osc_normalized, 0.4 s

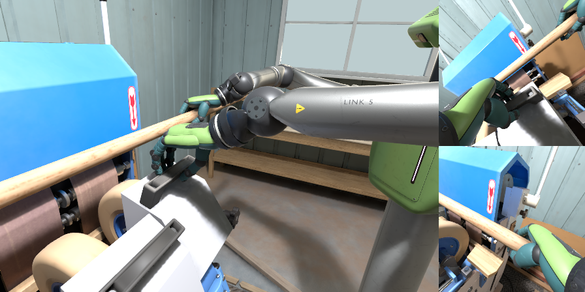R 687 -174 1180, 38 35 -86, 91 -30 28, 0, tips 19 52 119, 23 61 123, 6 34 98, -10 27 83, -21 38 101. L 708 114 1188, 30 -18 -94, -80 49 -35, 20, tips 15 -31 124, 21 -66 126, 4 -67 126, -13 -67 122, -28 -63 109. Camera 693 572 1422, -13 -92 -37, -99 13 4

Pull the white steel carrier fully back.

[0.001, 0.006, 0.000, 0.000, 0.000, 0.001, 1.00, 0.000, 0.000, 0.000, 0.000, 0.000, 0.000, 0.000, 0.000, 0.000, 0.000, 0.000, 0.000, 0.000, 0.000, 0.000, -0.177, 0.114, -0.095, -0.101, -0.159, -0.001, 0.88, -0.001, -0.008, -0.007, 0.000, 0.000, 0.000, 0.000, 0.000, 0.000, 0.002, -0.006, 0.000, 0.000, 0.000, 0.000]
